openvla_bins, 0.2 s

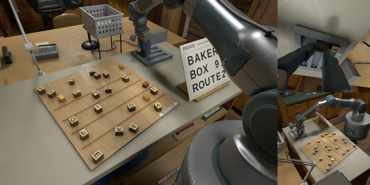R 30 -245 993, 13 61 78, -56 -61 57, 26. Base. Camera 514, 3 -75 -66

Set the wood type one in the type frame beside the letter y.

127 133 132 128 128 128 47 128 128 128
